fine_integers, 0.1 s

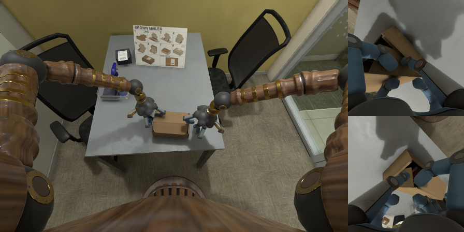R 495 -126 149, 0 33 -94, 7 94 33, 14, tips 0 0 179, 34 0 132, 0 34 132, -35 0 132. L 571 137 91, -15 -22 -96, 4 97 -23, 11, tips 0 -3 176, 35 0 132, 0 -34 131, -34 0 132. Base. Head 0 62. Camera 101 0 1006, 47 0 -88, 0 -100 0
49476,-12591,14922,-1113,-30842,-5200,1423,0,28,17859,3417,-12,13226,9,3412,13186,-3487,21,13182,57070,13731,9057,-855,-29747,3469,1122,0,-275,17612,3468,4,13195,-2,-3358,13142,-3423,-24,13197,0,0,0,17,10745

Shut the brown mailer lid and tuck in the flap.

48674,-12559,15479,-1058,-31089,-5269,1403,0,91,17859,3425,-11,13217,14,3402,13194,-3475,18,13186,57078,13821,8440,-872,-29751,3362,2204,0,786,18223,3477,1,13187,55,-3328,13148,-3413,-21,13205,-3,23,-2,20,10746
